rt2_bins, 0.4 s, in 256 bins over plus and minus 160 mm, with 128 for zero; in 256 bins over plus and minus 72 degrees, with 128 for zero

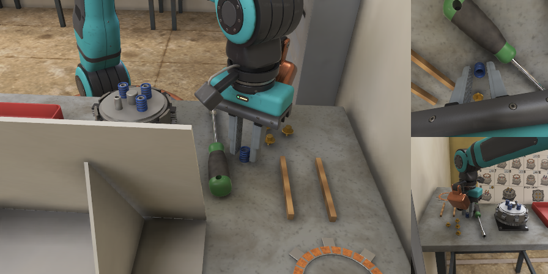R 616 361 22, 0 0 -100, -56 -83 0, 24. Camera 1064 285 391, -79 2 -61, 3 100 0

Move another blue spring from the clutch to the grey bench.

0 126 125 170 128 128 128 199
